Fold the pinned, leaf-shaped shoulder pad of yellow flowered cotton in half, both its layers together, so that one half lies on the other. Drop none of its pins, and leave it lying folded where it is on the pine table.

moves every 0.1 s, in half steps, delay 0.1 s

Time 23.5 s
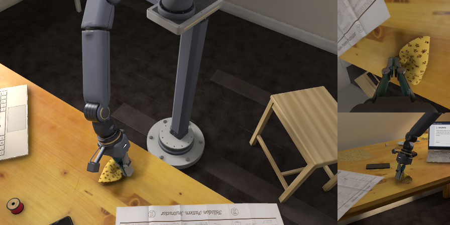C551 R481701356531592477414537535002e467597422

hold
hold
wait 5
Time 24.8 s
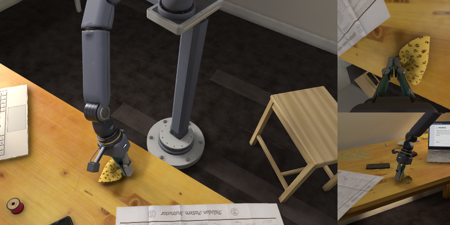C551 R481701356531592477414537535002e467597422

R499492506467512467500
R497494507462516461500
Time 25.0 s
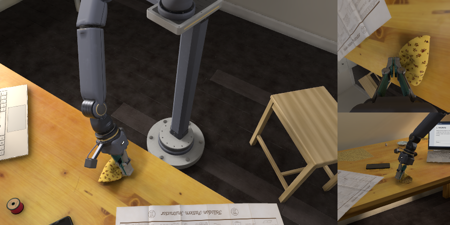C551 R481700356537587468418547533001e461598428

R495496506459520460500
R495498506460522458500
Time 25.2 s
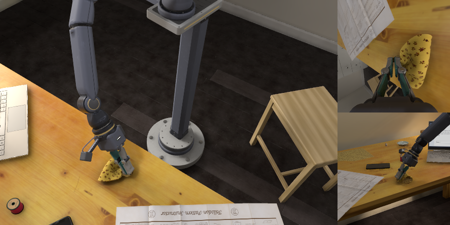C551 R481700357546576454428562530007e451607438

R492502506466516453500
R489504505471510452500
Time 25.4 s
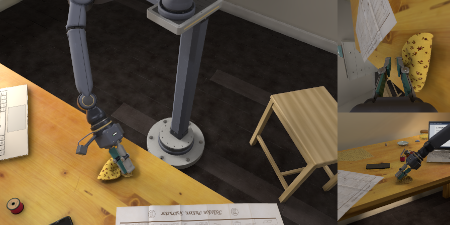C551 R480699357552560439441577525015e444620451

R491506504479506461500
R495506503489502474500
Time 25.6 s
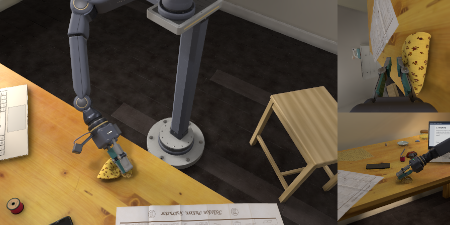C551 R479699358560539430460590516015e445639461

R500504503495498486500
hold
